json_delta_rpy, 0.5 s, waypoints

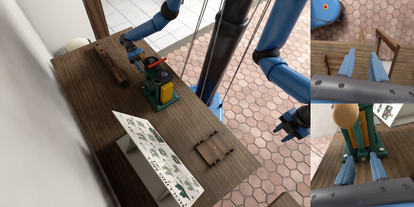R 335 -256 65, 28 92 -28, 96 -30 0, 36. L 334 469 191, 0 0 -100, 42 91 0, 33. Base. Camera 862 278 880, -40 -35 -85, -64 77 -1

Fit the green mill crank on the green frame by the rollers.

{"right": {"position": {"x": -9.8, "y": -44.1, "z": 61.9}, "rotation": {"roll": -6.8, "pitch": -1.6, "yaw": -9.9}}, "left": {"position": {"x": -0.3, "y": 0.3, "z": 0.1}, "grip": 0.34}, "base": {"forward": 0.1, "left": 0.0, "turn_left": 0.0}}
